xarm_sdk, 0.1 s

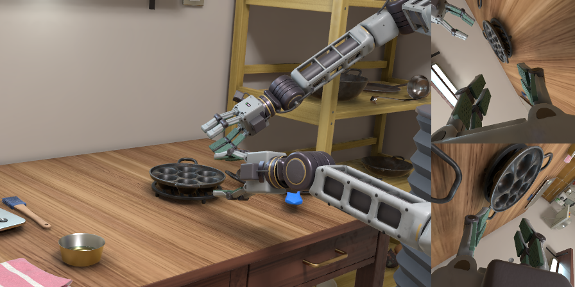R 501 -575 119, 83 14 -54, 44 44 79, 62. L 544 -247 119, 45 -84 -29, 3 34 -94, 64. Camera 881 1061 499, -22 -95 -23, -97 21 8
right.set_servo_cartesian([501.1, -574.6, 118.7, 124.5, 17.8, 111.2])
right.set_gripper_position(472)
left.set_servo_cartesian([544.4, -246.7, 119.0, -107.2, 10.4, -154.9])
left.set_gripper_position(484)

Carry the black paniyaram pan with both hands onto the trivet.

right.set_servo_cartesian([497.7, -550.6, 116.1, 132.5, 18.6, 113.7])
right.set_gripper_position(609)
left.set_servo_cartesian([534.4, -226.7, 125.2, -106.9, 9.9, -155.4])
left.set_gripper_position(533)
